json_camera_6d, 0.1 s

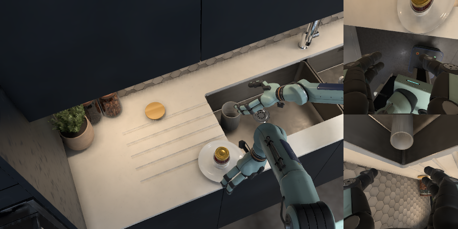R 334 -80 1725, -64 3 77, -47 77 -43, 119, tips 0 -72 177, 15 70 178, -15 70 178. L 253 248 1428, -22 63 75, 82 -29 48, 94, tips 0 59 176, 15 -58 178, -15 -57 178. Camera 2460, -6 -51 -86
{"right": {"position": [0.334, -0.080, 1.725], "rotation": [0.602, 0.637, 0.482, -0.474, 0.771, -0.426], "gripper": 0.119, "thumb": [0.000, -0.072, 0.177], "index": [0.015, 0.070, 0.178], "middle": [-0.015, 0.070, 0.178]}, "left": {"position": [0.253, 0.248, 1.428], "rotation": [-0.524, -0.721, 0.453, 0.824, -0.294, 0.485], "gripper": 0.094, "thumb": [0.000, 0.059, 0.176], "index": [0.015, -0.058, 0.178], "middle": [-0.015, -0.057, 0.178]}}

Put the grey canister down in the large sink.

{"right": {"position": [0.335, -0.082, 1.720], "rotation": [0.604, 0.636, 0.480, -0.470, 0.771, -0.429], "gripper": 0.120, "thumb": [0.000, -0.072, 0.176], "index": [0.015, 0.070, 0.178], "middle": [-0.015, 0.069, 0.178]}, "left": {"position": [0.253, 0.248, 1.429], "rotation": [-0.524, -0.722, 0.452, 0.824, -0.294, 0.485], "gripper": 0.095, "thumb": [0.000, 0.059, 0.176], "index": [0.015, -0.058, 0.178], "middle": [-0.015, -0.058, 0.178]}}
